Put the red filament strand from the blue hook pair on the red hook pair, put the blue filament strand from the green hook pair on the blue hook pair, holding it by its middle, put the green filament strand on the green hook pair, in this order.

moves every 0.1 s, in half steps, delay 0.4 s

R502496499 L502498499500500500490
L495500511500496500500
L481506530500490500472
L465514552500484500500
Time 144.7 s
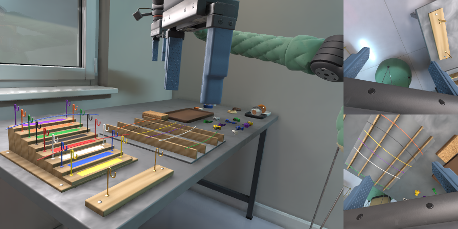C512 R489496465500600500466500594110e564461565 L506508326500600500466500594110e600467241

L454522570500480500480
L446524582499478502500e428512572
L444526588499476502481e425510582
L444526588501474502500e428508585
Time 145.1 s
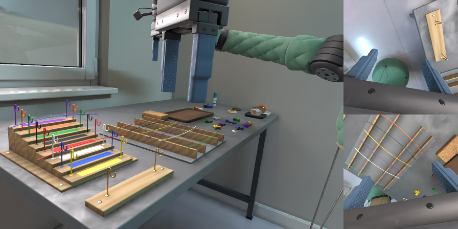C512 R489496465500600500466500594110e564461565 L502510332501600500460500592082e594468246

L442526587502474501481
L443524585499474502500
L443526585499474502500
L442526589501474502500
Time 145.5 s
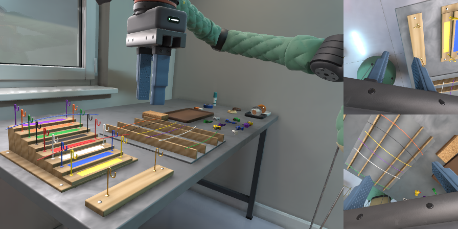C512 R489497465500600500466500594110e564461565 L490516349500600500445500583043e580469261

L442524589501474502500e440518607
L445524584499474502500e447514607
L448520576499478502500e454516603
L457516564501482502500e462516591
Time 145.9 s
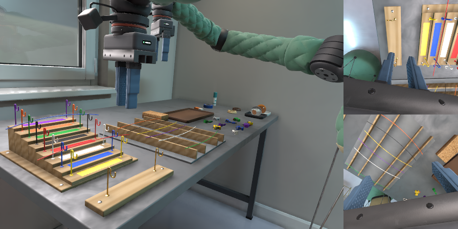C512 R489497465500600500466500594110e564461565 L477522367500600500430500572024e568472279

L469512547501486502500
L482506526501490502500
hold
hold
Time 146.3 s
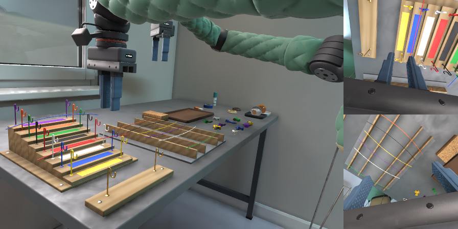C512 R489497465500600500466500594110e564461565 L467527382501600500420501560024e561473293

hold
hold
L502496501
hold
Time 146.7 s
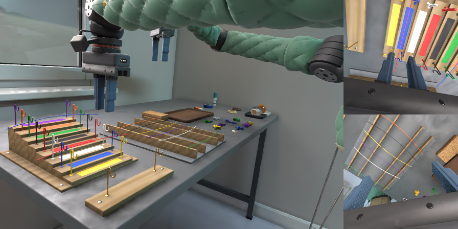C512 R489496465500600500466500594110e564461565 L463529387500600500417500556024e558474301

L504494499
hold
hold
L502496499
hold
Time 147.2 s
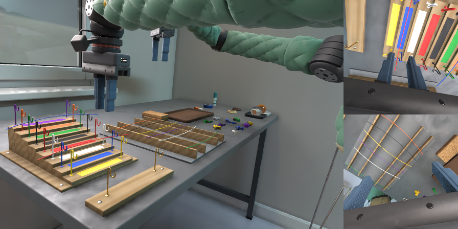C512 R489497465500600500466500594110e564461565 L463528388500600500417500556024e558474301

L502500499
L498518493
L494540486
L490556478
L490560478
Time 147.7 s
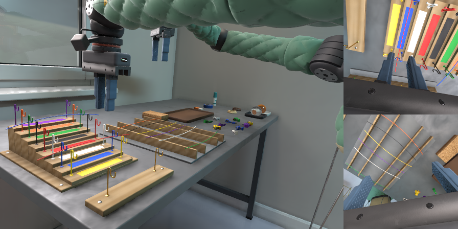C512 R489496465500600500466500594110e564461565 L463528388500600500417499556024e558474301

L491554481498502499500e495536517
L493546483e494530519
L493534488500500500500e494522519
L497526489e495526515
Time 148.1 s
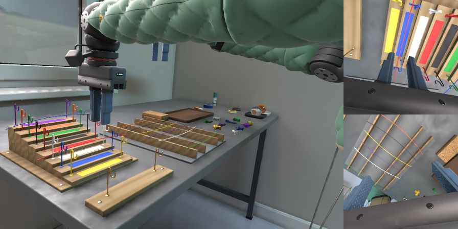C512 R489497465500600500466500594110e564461565 L461539384500600500417500556024e558480300

L500512494e495518515
Re492500493
hold
L502494501500500500476
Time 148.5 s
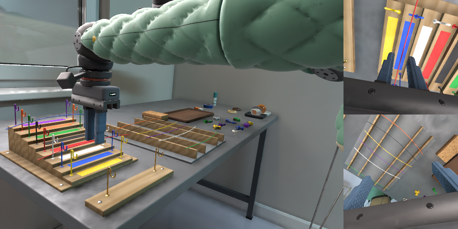C512 R489497465500600500466500594110e564460565 L459547382500600500417500556024e558483301

hold
L502496499
hold
hold
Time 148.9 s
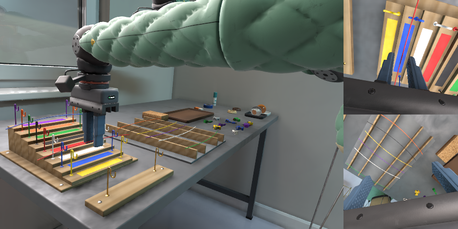C512 R490496465500600500466500594110e564461565 L459548381500600500417500556024e558484301

hold
hold
hold
L502482499
L500462500
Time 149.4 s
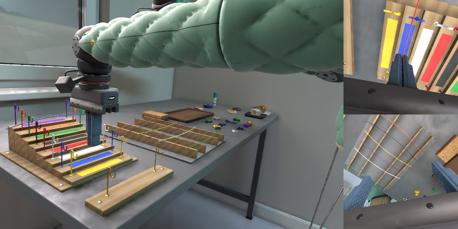C512 R489496465500600500466500594110e564461565 L459548381500600500417501556001e558484301

L494438505
L483426514
L460438528
L442460541
L444484539
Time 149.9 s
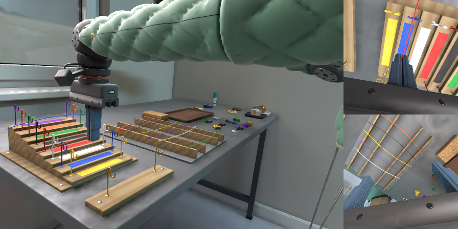C512 R489497465500600500466500594110e564461565 L458542381500600500417500556001e557481301

L458494529
L479496513
L497496503
hold
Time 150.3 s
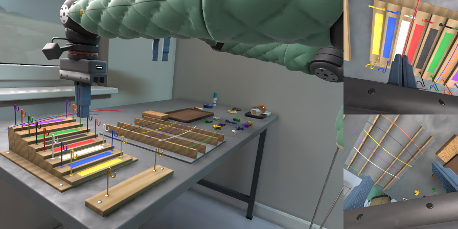C512 R489497465500600500466500594110e564461565 L448533389501600500417501556001e553477317

L502498499
R502498499
L502500501
L502516501
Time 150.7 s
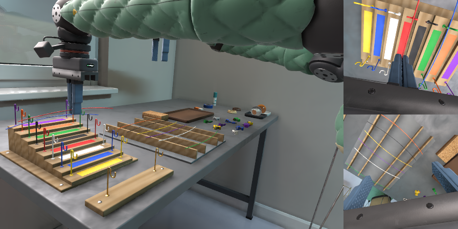C512 R489496465500600500466500594110e564461565 L445533390501600500417501556001e552478321

R502496499 L502534501e495524524
L502540499e496526526
L502536499501502502500
L502528499
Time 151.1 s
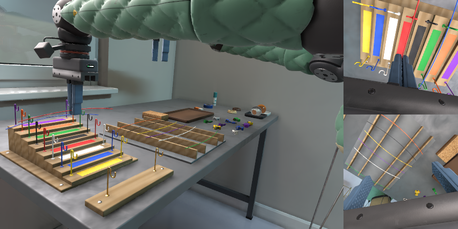C512 R489497465500600500466500594110e564461565 L445534391501600500417501556001e552478322

L502522499
hold
hold
hold
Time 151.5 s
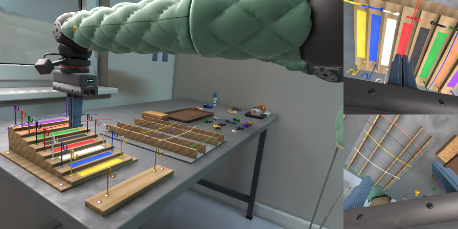C512 R489497465500600500466500594110e564461565 L445543391500600500418500557001e552482321

L502498499
hold
L502498499500498500523
hold
L502498499500500500500
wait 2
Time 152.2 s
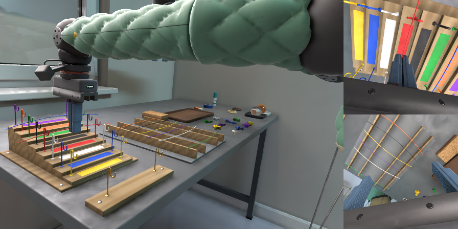C512 R489497465500600500466500594110e564461565 L445544391500600500418500557001e552483322

hold
hold
hold
hold
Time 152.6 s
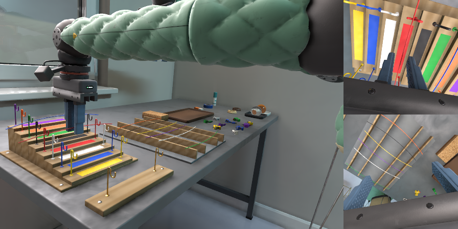C512 R489497465500600500466500594110e564461565 L444545391500600500417500556023e552483322

hold
L504496499
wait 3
L503474497
L502450501
L489430515
L475426534e489472597
L462438549e490476637
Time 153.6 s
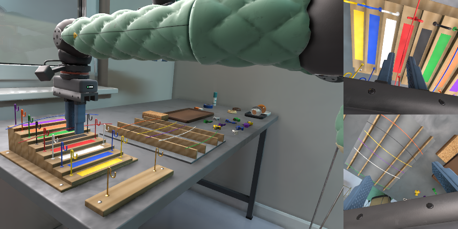C512 R489497465500600500466500594110e564461565 L445544391500600500417500556023e552483322

L456454554e495486668
L467472546
L480478532
L495488511
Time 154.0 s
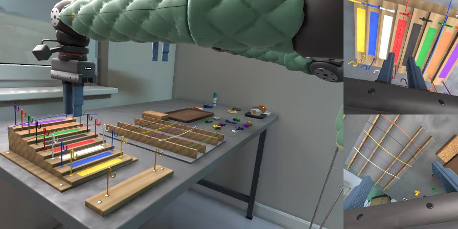C512 R489496465500600500466500594110e564460565 L441531395500600500417500556023e551475334

hold
L507498496
R503496497
hold
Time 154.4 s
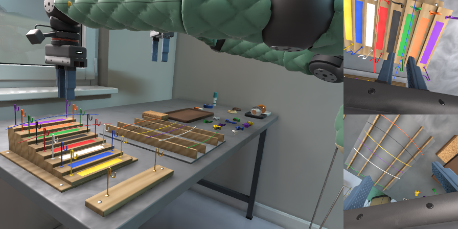C512 R489497465500600500466500594110e564461565 L433525404500600500417500556023e551474354

R502496499
L509496497
R502496499
hold
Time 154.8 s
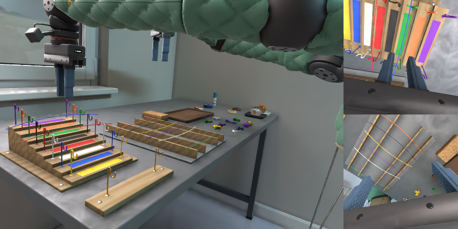C512 R489497465500600500466500594110e564461565 L433525404500600500418500557023e551474355

hold
L502512488503500505487
L496526480505500510500
L494540477507500511500
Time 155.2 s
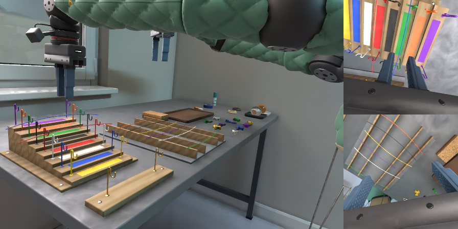C512 R489497465500600500466500594110e564461565 L433525404500600500417500556023e551474354

R503496497 L496540486509500511507
L497540495509500511500
L501534498507500511500
L502526501506500508500
